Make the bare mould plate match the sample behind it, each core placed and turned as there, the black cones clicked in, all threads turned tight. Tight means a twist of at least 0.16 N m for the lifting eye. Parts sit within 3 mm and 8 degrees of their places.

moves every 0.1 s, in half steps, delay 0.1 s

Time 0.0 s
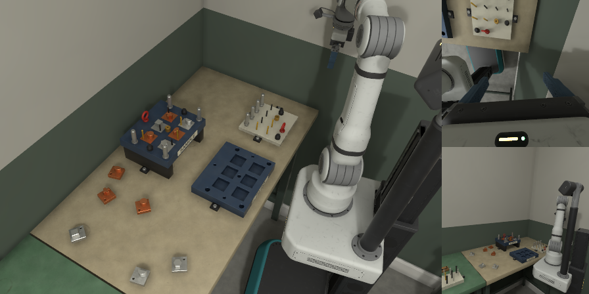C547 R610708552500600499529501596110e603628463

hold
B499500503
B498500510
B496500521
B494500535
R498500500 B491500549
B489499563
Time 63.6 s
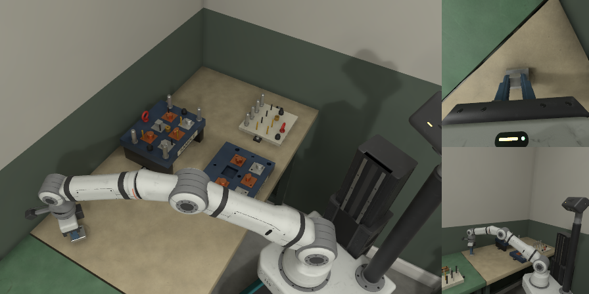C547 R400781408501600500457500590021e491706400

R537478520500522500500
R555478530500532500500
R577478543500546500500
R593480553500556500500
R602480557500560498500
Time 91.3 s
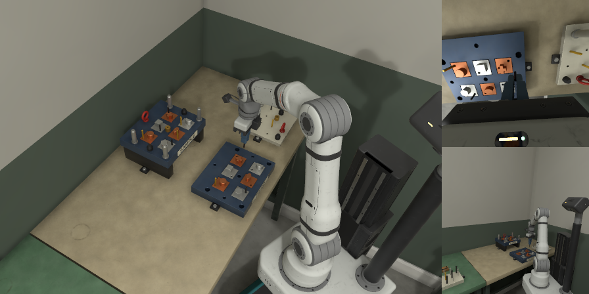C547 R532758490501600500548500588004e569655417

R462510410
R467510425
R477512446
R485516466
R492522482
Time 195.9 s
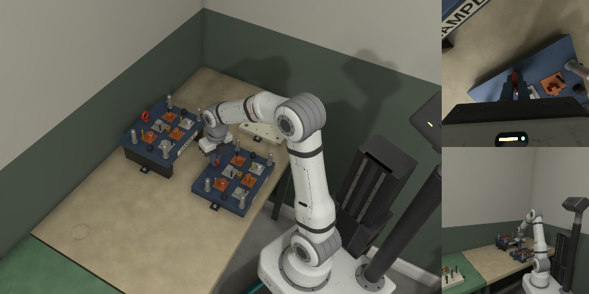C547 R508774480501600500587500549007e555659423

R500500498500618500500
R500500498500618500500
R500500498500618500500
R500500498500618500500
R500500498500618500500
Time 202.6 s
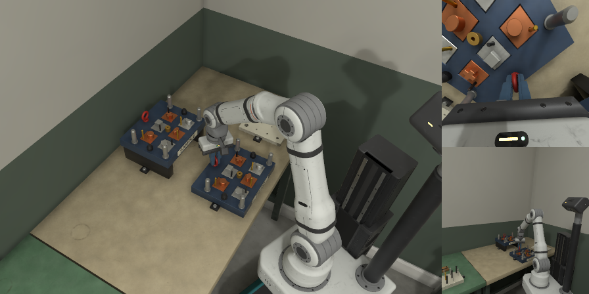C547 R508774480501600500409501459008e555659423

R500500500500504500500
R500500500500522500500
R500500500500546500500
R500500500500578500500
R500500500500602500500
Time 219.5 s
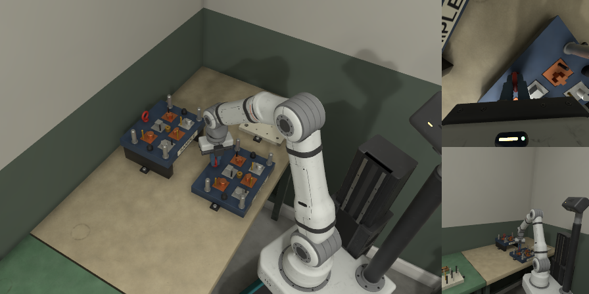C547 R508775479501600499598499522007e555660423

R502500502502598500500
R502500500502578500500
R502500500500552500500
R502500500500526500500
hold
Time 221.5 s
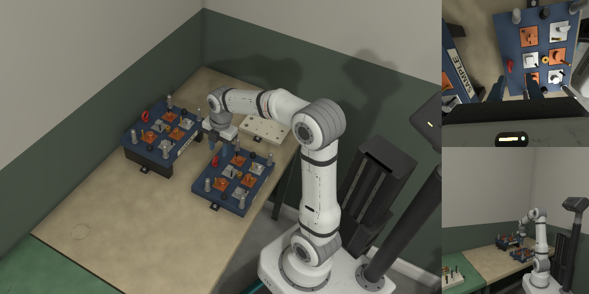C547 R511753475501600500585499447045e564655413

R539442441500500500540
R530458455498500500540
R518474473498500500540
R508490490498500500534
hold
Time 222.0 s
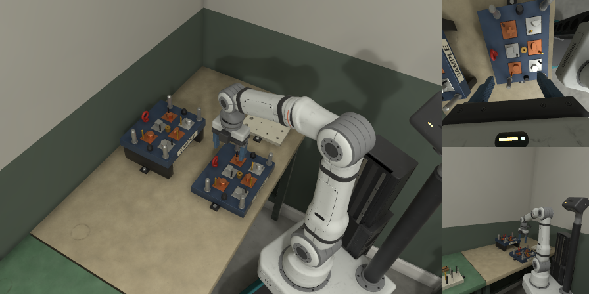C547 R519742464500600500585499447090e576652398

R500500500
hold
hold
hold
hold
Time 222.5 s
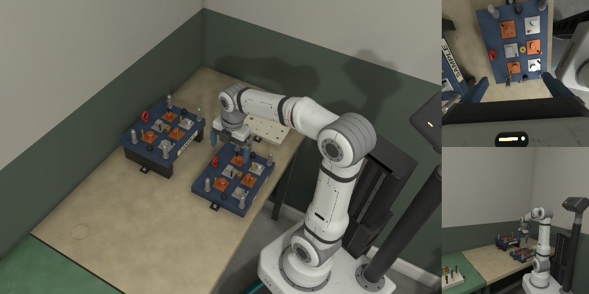C547 R519742464501600499585499447110e576652398

hold
hold
hold
hold
hold
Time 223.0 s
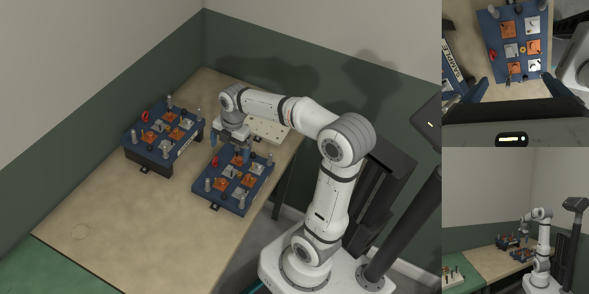C547 R519742464501600499585499447110e576652398

done
